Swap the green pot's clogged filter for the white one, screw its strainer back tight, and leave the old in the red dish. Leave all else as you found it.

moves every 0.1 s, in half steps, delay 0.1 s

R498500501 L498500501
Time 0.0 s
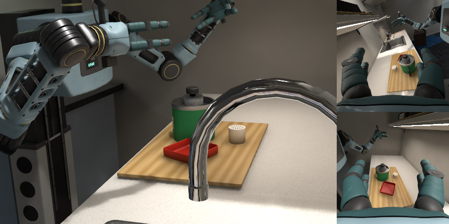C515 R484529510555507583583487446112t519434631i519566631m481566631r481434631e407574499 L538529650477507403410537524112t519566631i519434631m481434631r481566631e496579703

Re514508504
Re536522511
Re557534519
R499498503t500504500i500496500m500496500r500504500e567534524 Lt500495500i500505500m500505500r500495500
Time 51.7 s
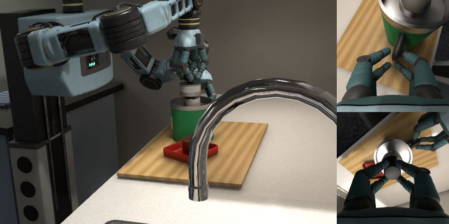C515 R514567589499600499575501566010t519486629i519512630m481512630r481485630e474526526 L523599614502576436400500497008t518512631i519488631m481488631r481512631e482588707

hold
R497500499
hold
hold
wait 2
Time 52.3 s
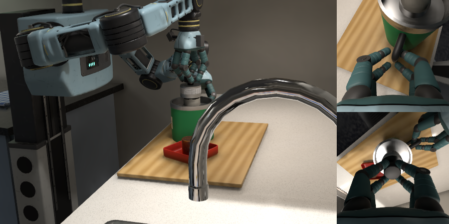C515 R514568589500600499575500566010t519486629i519512630m481512630r481485630e474526526 L523599614502576436400500497008t518512631i519488631m481488631r481512631e482588707

R497498497
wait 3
R499508496
R500518494502498499500
R500528494
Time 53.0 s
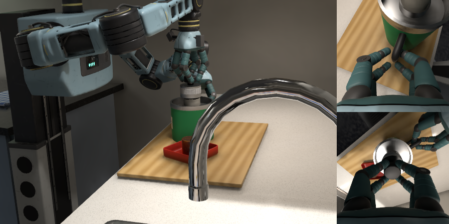C515 R514569589500600499575501566010t519486629i519512630m481512630r481485630e474527525 L523598614502576436400500497008t518512631i519488631m481488631r481512631e482588707

R499530496
R497526497500500500500
R495522498500504500500
R495514498500520500500t499517492i501470481m501471482r501530482
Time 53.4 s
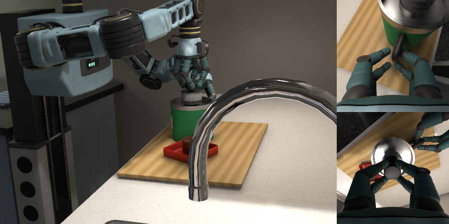C515 R515574588500600500575500566010t519486629i519512630m481512630r481485630e473530524 L523599614502576436400500497008t518512631i519488631m481488631r481512631e482588707

R497506499500540500500
R497506497500568500500
R497504497500592500500
R497504497500612500500
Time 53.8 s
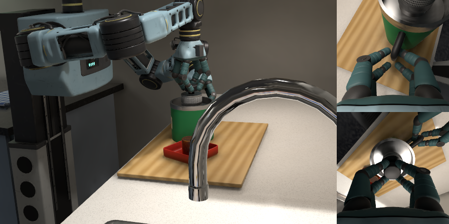C515 R515574588500600500589500546010t519486629i519512630m481512630r481485630e473529524 L523599614502576436400500497008t518512631i519488631m481488631r481512631e482588707

R497504497501626502500
R495504498501634502500e497488499
R495504498500638500500 Lt501499500
R496504499500640500500 Lt501499501
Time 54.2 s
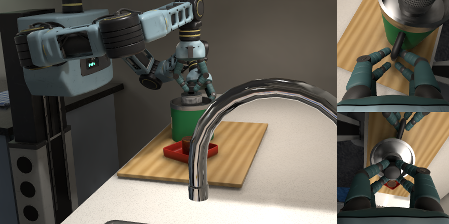C515 R515575588500600500597500477010t519486629i519512630m481512630r481485630e473527524 L523599614502576436400500497008t518512631i519488631m481488631r481512631e482587707

R496504499500640500500i501471482m501471483r501530482
R496504499500640500500i501470481m501471483r501530482
R496504499500640500500i501470481m501471483r501530482
R496504499500638500500i501470481m501471483r501530482 Lt499500499
